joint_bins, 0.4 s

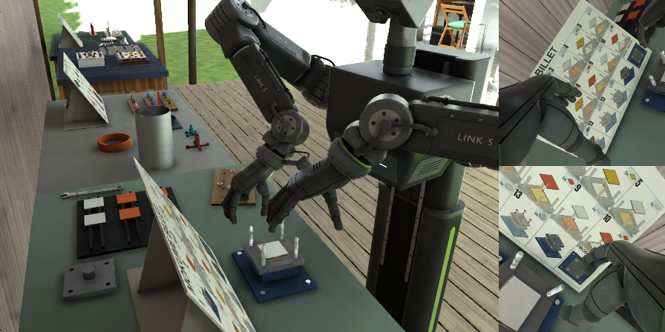R joints 129 13 -126 130 70 -67 131, 415 -34 124, 0 1 -100, 98 -19 0, 55, tips 13 5 104, 20 74 106, 5 74 105, -8 34 55, -17 33 50. L joints 129 67 -113 122 100 -57 15, 458 201 243, 0 0 -100, -77 64 0, 81, tips 13 10 103, 18 -89 104, 3 -90 105, -11 -90 102, -24 -88 86. Torso joints 690. Base. Camera 854 658 619, -49 -76 -42, -84 54 0

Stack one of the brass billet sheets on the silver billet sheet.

135 198 104 136 106 135 76 175 128 128 128 128 128 128 128 128 128 128 128 128 128 128 128 128 129 128 128 128 128 128 255 128 128 128 128 128 128 128 128 128 128 128 128 128 128 128 128 128 128 128
